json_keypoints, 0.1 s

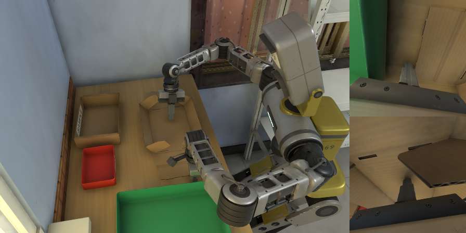R 454 -232 18, 2 42 -91, -98 -16 -10, 0. L 374 92 12, -2 0 -100, 7 -100 0, 0. Base. Camera 453 740 940, -1 -73 -69, -100 2 -1
{"right": {"points": [451.6, -282.7, 126.2, 464.1, -230.1, 18.6, 444.5, -233.3, 16.6]}, "left": {"points": [375.7, 91.6, 132.1, 374.3, 81.6, 12.1, 373.0, 101.5, 12.1]}, "base": [0.0, 0.0, 0.000]}

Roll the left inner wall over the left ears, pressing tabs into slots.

{"right": {"points": [451.5, -279.5, 111.8, 463.4, -228.0, 3.6, 443.4, -231.2, 1.8]}, "left": {"points": [377.3, 78.5, 129.1, 376.9, 68.5, 9.1, 375.5, 88.5, 9.1]}, "base": [0.0, -0.1, 0.000]}
